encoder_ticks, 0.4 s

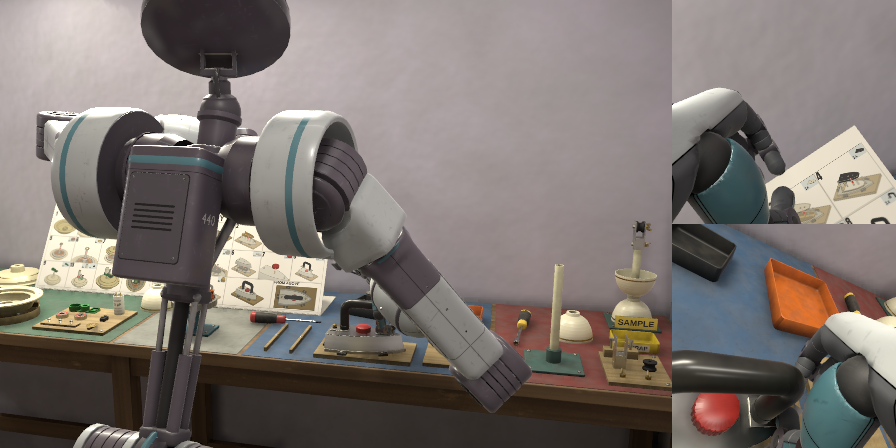R joints 45 34 -43 118 9 -98 67, 639 -156 61, 0 -1 -100, 93 -37 0, 0, tips 23 44 133, 27 71 136, 9 54 89. L joints 117 54 -101 106 37 -56 74, 849 247 343, 36 2 -93, -93 -4 -37, 5, tips 25 -40 134, 26 -77 136, 9 -54 92. Torso joints 507. Base. Camera -988 -625 677, 92 35 -20, 36 -93 0
2561,2434,1564,3393,2147,937,2806,0,23,44,133,27,71,136,9,54,89,3376,2664,902,3252,2474,1408,2893,5,25,-40,134,26,-77,136,9,-54,92,507,0,0,2048

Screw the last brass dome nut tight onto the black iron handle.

2606,2576,1536,3366,2478,1281,2357,0,24,47,133,27,70,136,9,54,93,3375,2664,901,3251,2474,1409,2893,5,25,-39,134,26,-77,136,9,-54,92,507,0,0,2048
